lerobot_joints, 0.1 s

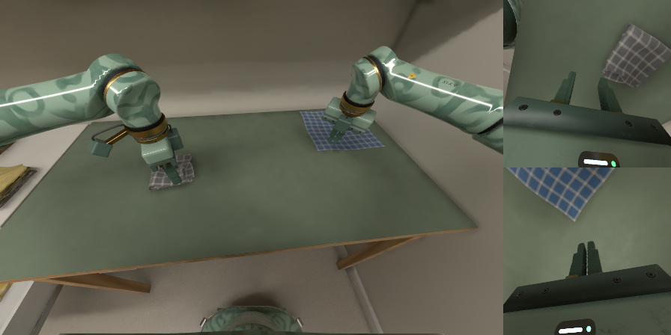R joints 101 44 -84 92 -135 108 47, 599 -257 905, 17 -4 -99, -57 -82 -7, 5. L joints 104 48 -85 118 -125 116 -33, 457 193 921, -1 0 -100, 90 43 -1, 40. Torso joints 223. Base. Head 0 50. Camera 195 -1 1252, 64 0 -77, 0 -100 0
{"right_j1.pos": 100.6, "right_j2.pos": 44.4, "right_j3.pos": -84.2, "right_j4.pos": 91.6, "right_j5.pos": -134.8, "right_j6.pos": 107.8, "right_j7.pos": 47.3, "right_grip.pos": 4, "left_j1.pos": 104.0, "left_j2.pos": 48.3, "left_j3.pos": -85.4, "left_j4.pos": 118.3, "left_j5.pos": -125.1, "left_j6.pos": 115.5, "left_j7.pos": -32.9, "left_grip.pos": 37, "t1.pos": 223.5, "forward.pos": 0.0, "left.pos": 0.0, "turn_left.pos": 0.0, "pan.pos": 0.0, "tilt.pos": 50.1}

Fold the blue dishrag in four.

{"right_j1.pos": 100.7, "right_j2.pos": 44.4, "right_j3.pos": -84.2, "right_j4.pos": 91.6, "right_j5.pos": -134.8, "right_j6.pos": 107.8, "right_j7.pos": 47.3, "right_grip.pos": 7, "left_j1.pos": 104.0, "left_j2.pos": 48.3, "left_j3.pos": -85.4, "left_j4.pos": 118.3, "left_j5.pos": -125.1, "left_j6.pos": 115.5, "left_j7.pos": -33.0, "left_grip.pos": 37, "t1.pos": 223.5, "forward.pos": 3.9, "left.pos": -5.5, "turn_left.pos": 0.0, "pan.pos": 0.0, "tilt.pos": 50.1}
